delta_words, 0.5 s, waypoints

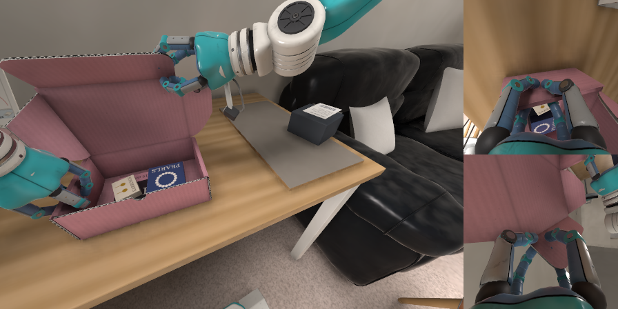R -117 64 312, -95 23 19, -30 -81 -50, 21, tips 0 -15 119, 17 0 120, 0 20 121, -17 0 120. L -289 245 171, -7 96 27, -90 -18 40, 10, tips 0 10 122, 11 0 122, 0 -13 122, -13 0 123. Base. Head -26 39. Camera 1038, 0 63 77, 100 0 0

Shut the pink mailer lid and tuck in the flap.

R down 19 near 5 tipaway 28 cw 5 tipright 5 open 26t500483505i510500503m500509503r490500503 L up 1 tipaway 0 close 10t500475481i466500470m500536470r536500469 B500500500 E501500
